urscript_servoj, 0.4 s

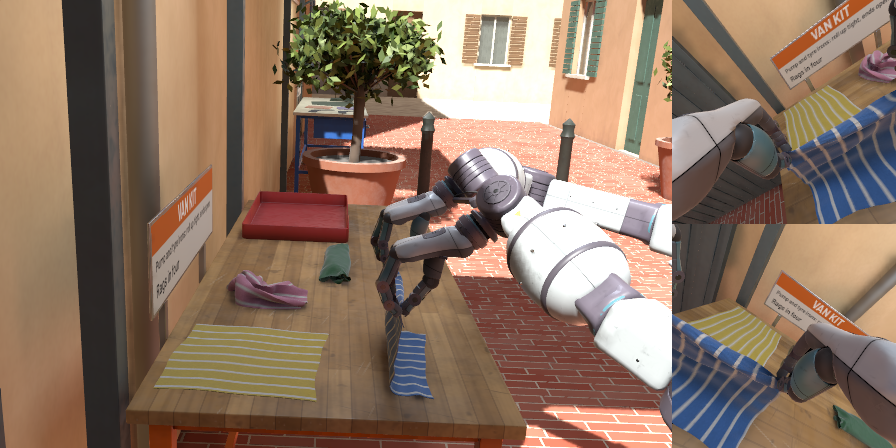R joints 131 48 -79 110 55 -79 62, 831 -157 1017, 20 0 -98, 98 0 20, 0, tips 20 52 152, 28 68 154, 6 66 153. L joints 125 40 -71 109 50 -87 63, 832 95 1017, 21 1 -98, -98 0 -21, 0, tips 21 -52 151, 30 -70 154, 6 -68 152. Torso joints 268. Base. Camera 964 1219 1459, -1 -97 -26, -100 -1 4
servoj([2.2928, 0.8438, -1.3773, 1.9202, 0.9612, -1.3743, 1.0847]) # right
rq_move(255) # right
set_thumb([0.020, 0.052, 0.152]) # right
set_index([0.028, 0.068, 0.154]) # right
set_middle([0.006, 0.066, 0.153]) # right
servoj([2.1853, 0.7031, -1.2417, 1.8995, 0.8656, -1.5121, 1.0995]) # left
rq_move(255) # left
set_thumb([0.021, -0.052, 0.151]) # left
set_index([0.030, -0.070, 0.154]) # left
set_middle([0.006, -0.068, 0.152]) # left
set_torso([0.268])
set_base([0.000, 0.000, 0.0000])

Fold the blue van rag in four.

servoj([2.3272, 0.8927, -1.3582, 2.0471, 0.8804, -1.3932, 1.1533]) # right
set_thumb([0.025, 0.073, 0.143]) # right
set_index([0.029, 0.053, 0.148]) # right
set_middle([0.006, 0.061, 0.151]) # right
servoj([2.2169, 0.7395, -1.2231, 2.0198, 0.8027, -1.5404, 1.1619]) # left
set_thumb([0.024, -0.072, 0.143]) # left
set_index([0.029, -0.055, 0.148]) # left
set_middle([0.006, -0.065, 0.151]) # left
set_torso([0.269])
set_base([0.000, 0.000, -0.0001])
